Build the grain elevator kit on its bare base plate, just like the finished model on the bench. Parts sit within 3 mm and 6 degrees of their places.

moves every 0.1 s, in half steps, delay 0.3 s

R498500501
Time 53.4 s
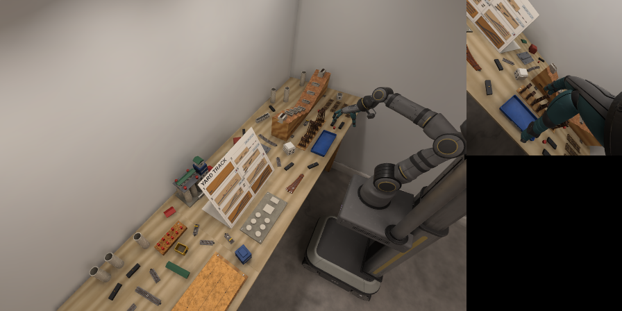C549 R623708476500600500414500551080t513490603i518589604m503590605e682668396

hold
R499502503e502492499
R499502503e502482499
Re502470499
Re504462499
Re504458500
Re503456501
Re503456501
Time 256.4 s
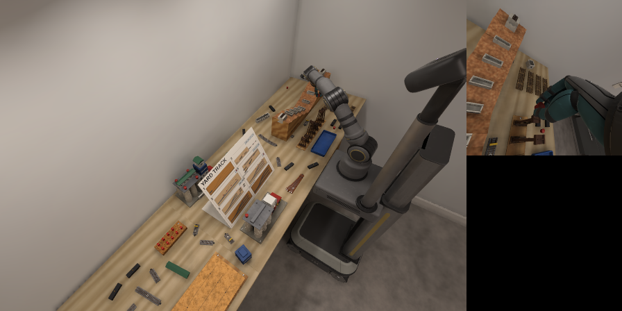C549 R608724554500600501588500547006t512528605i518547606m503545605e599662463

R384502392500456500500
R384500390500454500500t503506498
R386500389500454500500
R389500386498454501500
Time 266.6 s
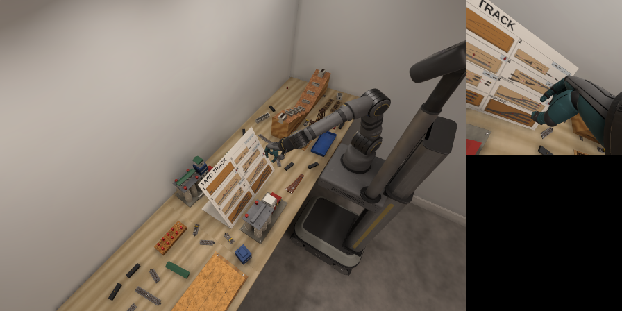C549 R530716433487599491437498577014t513521604i513558605m505536562e629649444

B500427500
B500427500
B499428500
B499429500
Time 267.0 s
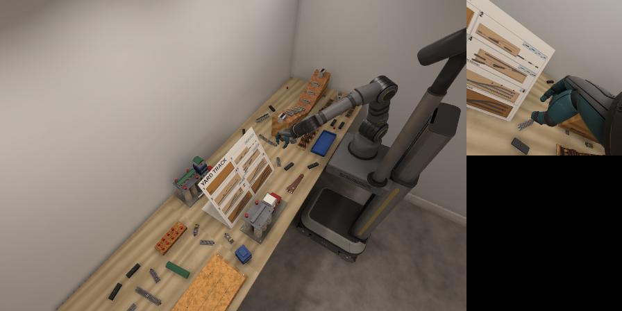C549 R546716456487599491437498577014t513521604i513558605m505536562e645649467

B500432499
B500437499
B500443500
B500449500
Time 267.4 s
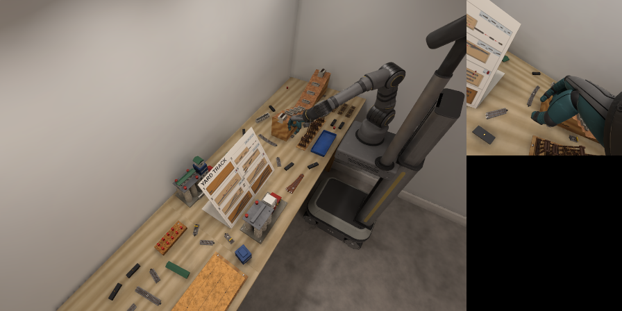C549 R564716480487599491437498577014t513521604i513558605m505536562e663649490

B500457500
B500466500
B500476500
B500485500
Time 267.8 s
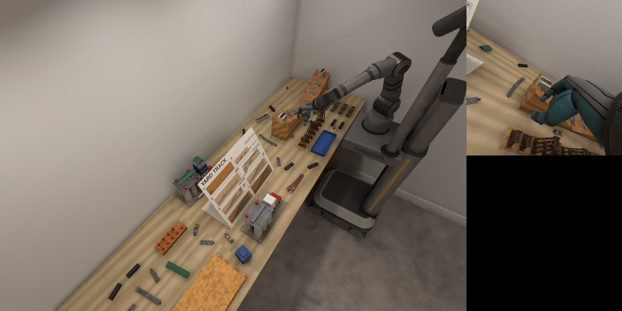C549 R578716499487599491437498578014t513521604i513558605m505536562e676649508

hold
hold
hold
hold
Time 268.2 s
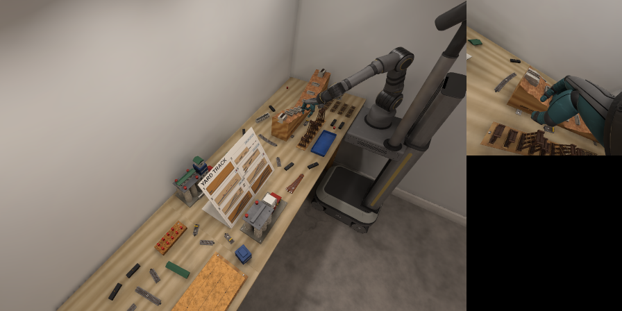C549 R583716506487599491437498578014t513521604i513558605m505536562e680649514

hold
R501504530498504501500
R501512555497510503500
R502516578497514503500
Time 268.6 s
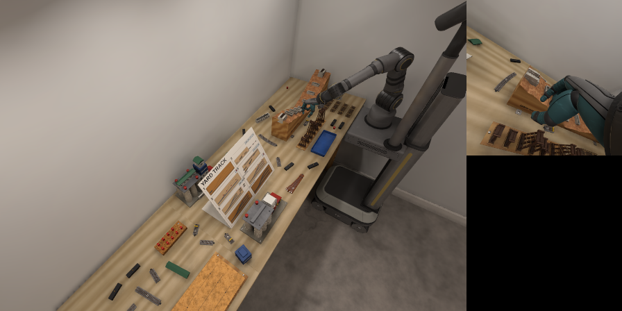C549 R583716506487599491437498578014t513521604i513558605m505536562e680649513

R502518585497516503500
R501518594496516506500
R502522606496520506500
R503526627496524508500
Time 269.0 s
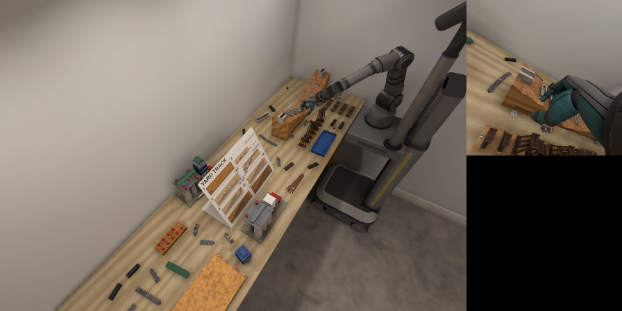C549 R583718514485598491441499581014t513521604i513558605m505536562e681648515

R501530645496526508500
R502534658495528508500
R502534659495530508500
R503536661495530510500
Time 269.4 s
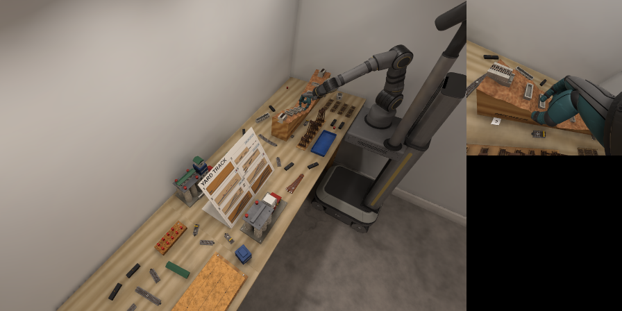C549 R583722533480598491452499588014t513521604i513558605m505536562e680648518

R502534659497530510500
R503534661498530511500
R503534661497530510500
R503536661498530511500
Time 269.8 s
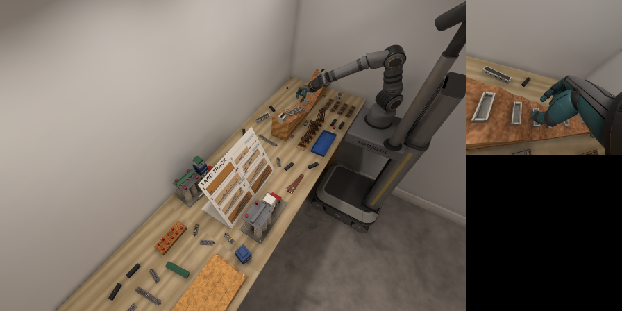C549 R583729561474596492468500595014t513521604i513558605m505536562e673651521

R502536659498530511500
R502536659500530511500
R502534659500530511500
R502536659500530511500
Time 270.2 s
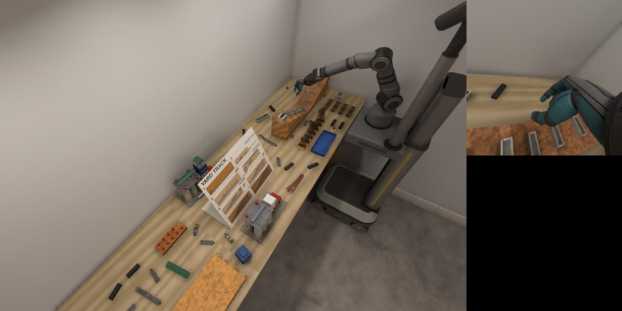C549 R583735589467594495485500599014t513521604i513558605m505536562e662656529

R502536658500530511500
R501536656502528510500
R500534654502528512500
R501534649502528512500
